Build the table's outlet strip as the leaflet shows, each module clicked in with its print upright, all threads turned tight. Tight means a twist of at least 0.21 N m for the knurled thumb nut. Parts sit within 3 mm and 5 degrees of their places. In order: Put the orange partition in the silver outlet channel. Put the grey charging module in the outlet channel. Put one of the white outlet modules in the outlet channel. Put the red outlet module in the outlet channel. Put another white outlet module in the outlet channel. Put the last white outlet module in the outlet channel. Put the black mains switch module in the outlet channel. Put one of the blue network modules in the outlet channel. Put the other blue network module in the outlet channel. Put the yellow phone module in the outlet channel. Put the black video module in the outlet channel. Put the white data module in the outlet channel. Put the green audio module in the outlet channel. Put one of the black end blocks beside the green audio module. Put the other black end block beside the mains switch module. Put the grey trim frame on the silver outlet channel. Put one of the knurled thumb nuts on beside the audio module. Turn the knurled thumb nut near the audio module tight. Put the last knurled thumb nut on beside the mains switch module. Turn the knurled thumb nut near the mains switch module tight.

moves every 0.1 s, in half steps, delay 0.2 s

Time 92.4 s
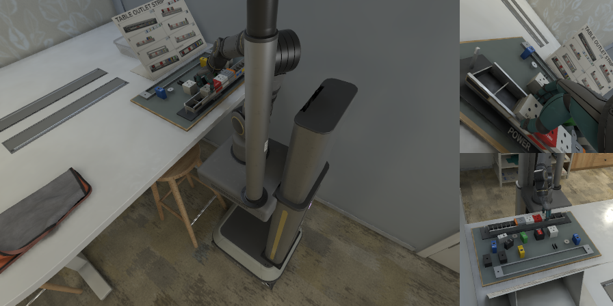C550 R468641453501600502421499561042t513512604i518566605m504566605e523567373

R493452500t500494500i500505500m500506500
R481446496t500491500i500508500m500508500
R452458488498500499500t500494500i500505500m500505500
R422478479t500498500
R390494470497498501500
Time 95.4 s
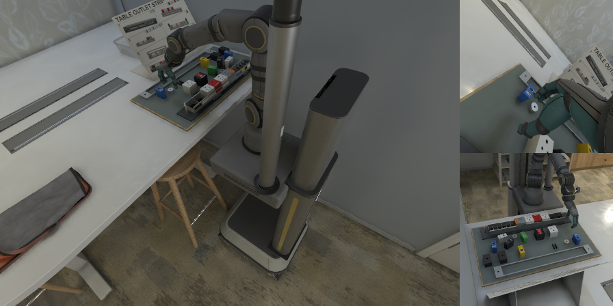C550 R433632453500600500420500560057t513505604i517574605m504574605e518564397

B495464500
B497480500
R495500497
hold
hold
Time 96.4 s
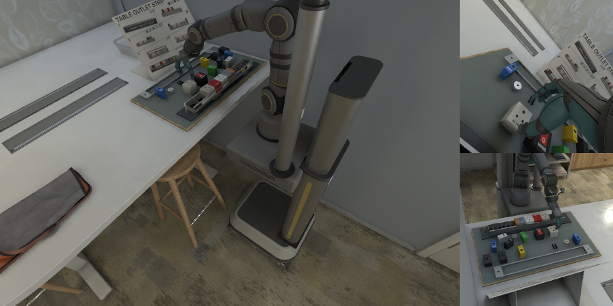C550 R446632466500600500420500560057t513505604i517574605m504574605e533564413

R504552505
R502552504
R501542503
R502532501
hold
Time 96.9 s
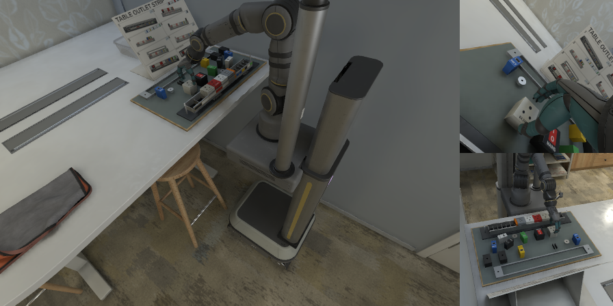C550 R447639466500600500420500560057t513505604i517574605m504574605e532564415

hold
R499502502
hold
hold
hold
Rt500505500i500495500m500495500
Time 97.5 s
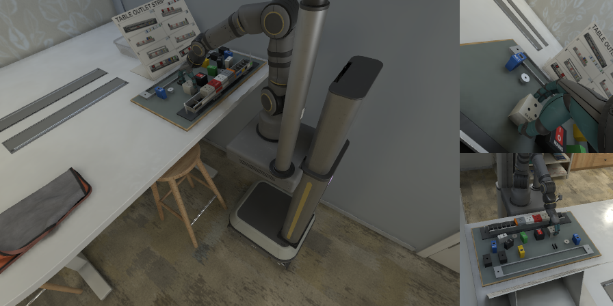C550 R447643466500600500420500560057t513505604i517574605m504574605e531564416

hold
Rt500505500i500495500m500495500
Rt500505500i500495500m500495500
Rt500505500i500495500m500495500
Ri500495500m500495500
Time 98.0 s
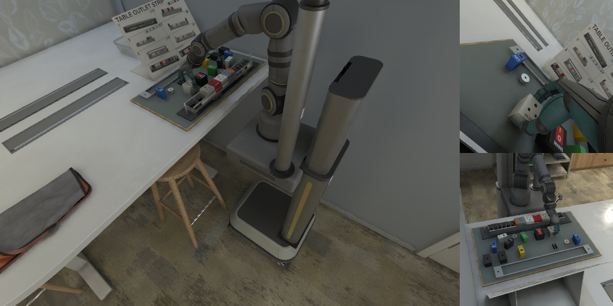C550 R447643466500600500420500560047t513509604i517569605m504569605e531564416

Rt499500500i500499500m499500500
Rt500507500i500497500m500499500
Rt501513498i500493499m500497499
Rt501518497i500490498m500495498
R501490503t501516497
R501476503t501517497i500488498m500493499
R501450503
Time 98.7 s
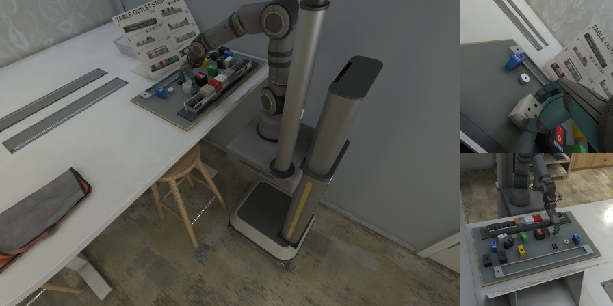C550 R447643466500600500420500560040t513513604i517566605m503566605e531564416

R500424500
R506418490
R516430472
R534456446
R554478416
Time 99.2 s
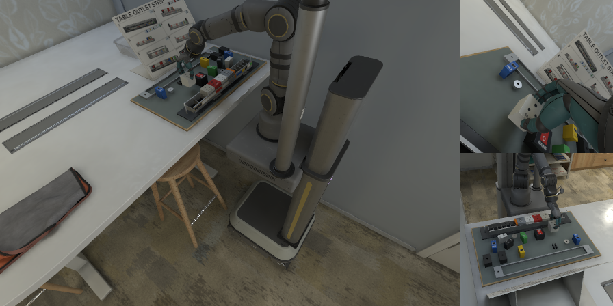C550 R447631466500600500420500560040t513513605i518565605m503566605e534564413

R563494400
R563500400
R549506424
R530512453
R515514479
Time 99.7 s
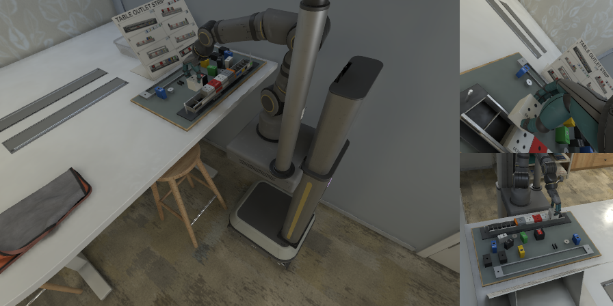C550 R458627448499600500420499560040t513513605i518565605m503566605e546567396

hold
hold
R499500502
hold
hold
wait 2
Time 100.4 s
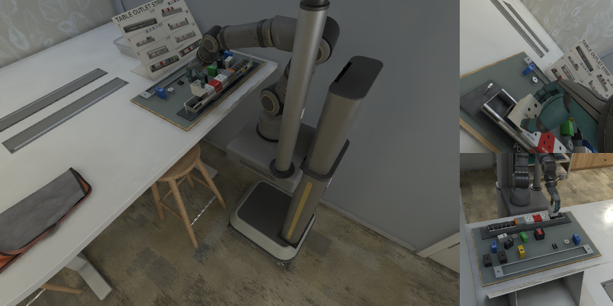C550 R461629443500600500420500560040t513513605i518565605m503566605e551570391

R499500502501500498500
R499502502
R498506503
R498510503501500498500
R498514503
R499514502
R501514503
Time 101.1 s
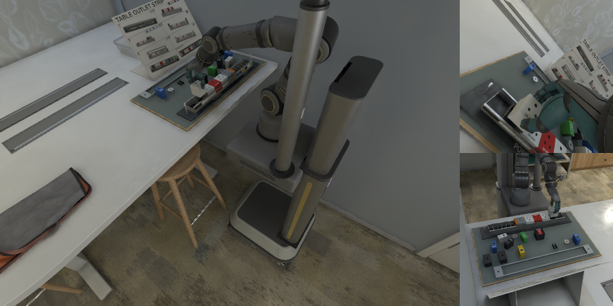C550 R461630444501600501420500560040t513513605i518565605m503566605e550570391

R501514503
R501514503
R499516502
R499514502
R499514502
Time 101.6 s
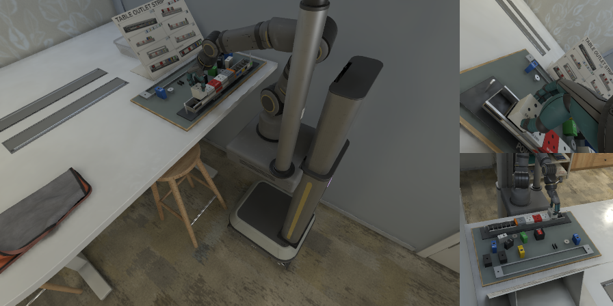C550 R461633444501600501420500560040t513513605i518565605m503566605e550570392

R501514503
R501516503
R501514503
hold
hold
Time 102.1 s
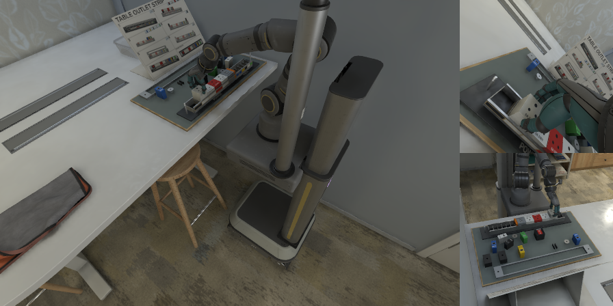C550 R461636444501600501420500560040t513513605i518565605m503566605e549569392

hold
R499512502t501521496i499486498m501492498
R499522502t502532490i499478495m501488497
R501530503t503537487i499475493m501486496
R501532503t504538486i500475493m500486496
R501528503
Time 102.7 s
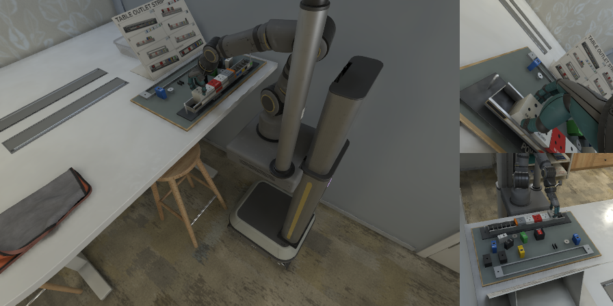C550 R461638444501600501420500560039t513513604i517565605m504565605e549569393

R501522503
hold
hold
hold
hold
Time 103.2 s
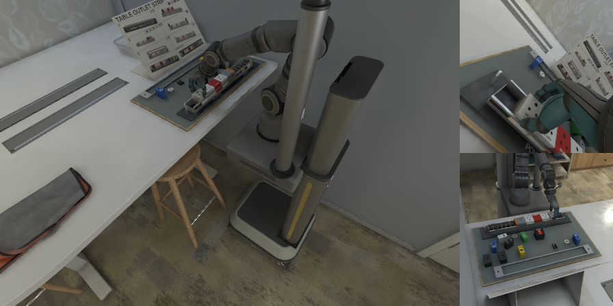C550 R461641444500600501420500560039t513514604i518565605m504565605e548569393

R499506502t501520496i499487498m500493499
R499502502t500499500i500499500m500499500
R499500502i500501500m500501500
R500496500t500499500i500502500m500502500
R500482500t500499500i500502500m500502500
R501464503t500498500i500502500m500503500
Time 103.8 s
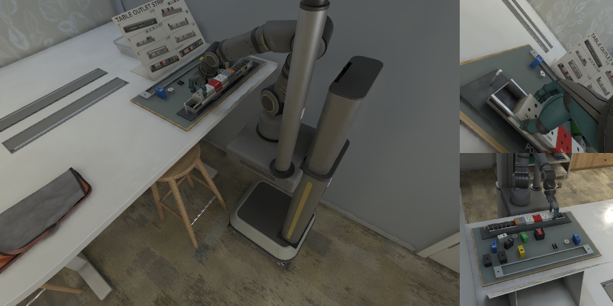C550 R461641444501600501420500560043t513511604i518566605m504566605e548569393

R499452513t500492500i500508500m500509500
R498452531t500493500m500508500
R496468567t500496500i500505500m500504500
R492484604i500501500
R489496637499502502500t500501500
